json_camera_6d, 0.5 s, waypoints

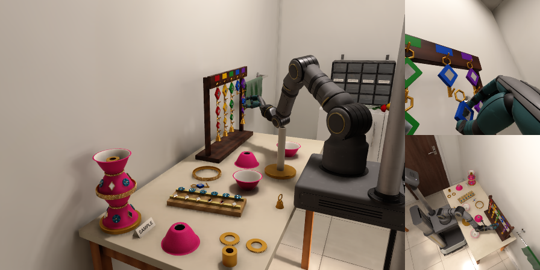R 212 -162 1510, -87 0 49, 29 -81 51, 14, tips 13 19 104, 13 55 106, 6 38 53. Base. Camera 537, -3 -95 -31
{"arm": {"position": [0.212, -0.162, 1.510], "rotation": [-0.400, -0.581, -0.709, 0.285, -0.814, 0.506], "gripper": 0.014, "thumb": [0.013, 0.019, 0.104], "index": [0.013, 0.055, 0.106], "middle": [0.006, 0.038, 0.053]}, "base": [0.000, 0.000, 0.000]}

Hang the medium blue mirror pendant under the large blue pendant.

{"arm": {"position": [0.203, -0.181, 1.513], "rotation": [-0.330, -0.543, -0.772, 0.362, -0.828, 0.428], "gripper": 0.000, "thumb": [0.013, 0.031, 0.102], "index": [0.014, 0.044, 0.102], "middle": [0.006, 0.038, 0.053]}, "base": [0.000, 0.000, 0.000]}
